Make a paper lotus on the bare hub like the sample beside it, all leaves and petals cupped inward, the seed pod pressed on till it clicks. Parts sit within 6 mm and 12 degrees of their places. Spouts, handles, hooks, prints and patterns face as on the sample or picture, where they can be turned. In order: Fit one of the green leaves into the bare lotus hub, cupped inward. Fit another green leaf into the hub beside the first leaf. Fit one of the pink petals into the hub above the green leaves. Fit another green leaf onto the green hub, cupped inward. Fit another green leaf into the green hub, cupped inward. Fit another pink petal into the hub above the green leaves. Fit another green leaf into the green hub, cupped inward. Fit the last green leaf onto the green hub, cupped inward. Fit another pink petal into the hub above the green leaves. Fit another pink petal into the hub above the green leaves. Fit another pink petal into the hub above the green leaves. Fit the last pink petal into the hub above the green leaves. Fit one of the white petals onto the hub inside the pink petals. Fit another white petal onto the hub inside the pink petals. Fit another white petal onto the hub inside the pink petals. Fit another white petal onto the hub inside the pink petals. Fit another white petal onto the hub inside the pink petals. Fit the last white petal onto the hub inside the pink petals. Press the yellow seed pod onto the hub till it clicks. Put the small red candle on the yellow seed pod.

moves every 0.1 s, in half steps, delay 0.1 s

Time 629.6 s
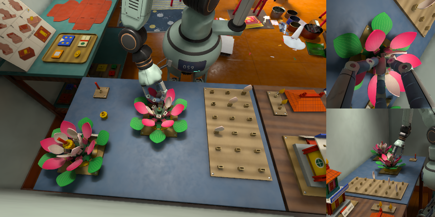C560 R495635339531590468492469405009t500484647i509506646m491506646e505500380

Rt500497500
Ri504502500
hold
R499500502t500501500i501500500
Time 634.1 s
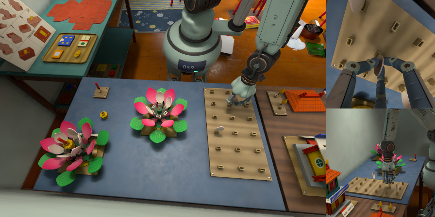C560 R578651344500600500492500400006t500489647i510506647m491506647e561506365

R501498503t500505500i495497500m505496499
R501490503t500499500i495497500m501499500
R500478500t500503498i497497497m504497497
R496462500t500507496i494495495m508494495
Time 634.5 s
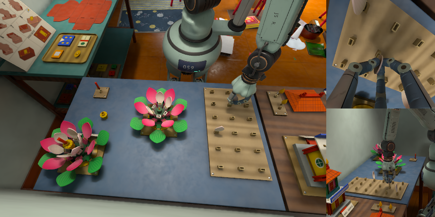C560 R578649345500600500492500400003t500489647i507505647m493505647e561504367

R487450499t500511494i490494492m512493492
R469444495t500510495
R448444488502502501500
R429442482510502502500
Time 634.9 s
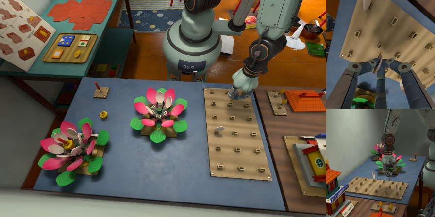C560 R572638344500600500492500400000t500491646i506504646m494504646e553496376

R416440478519500502500
R407446472523498502500
R405452468525500502500
R402460465525500502500
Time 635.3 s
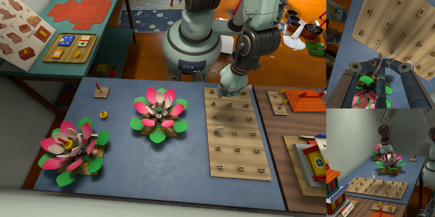C560 R550625338500598518492518402000t500491646i506504646m494504646e543493379

R395466460528500501500
R395476460527500499500
R396482458525500498500
R394490457521500498500
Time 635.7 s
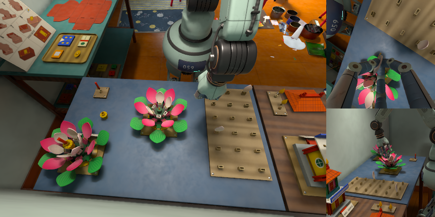C560 R531619330502594534493534406000t500491646i506504646m494504646e534499370

R394496457516500498500
R396502458509498500500
R397510456
R405518458
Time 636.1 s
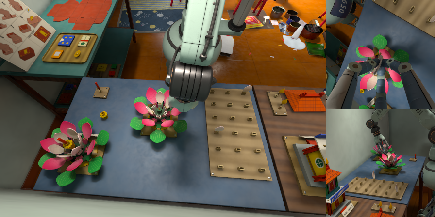C560 R509619321504591541494541409000t500491646i506504646m494504646e524507361

R416524463
R433530473
R451534483
R475532493
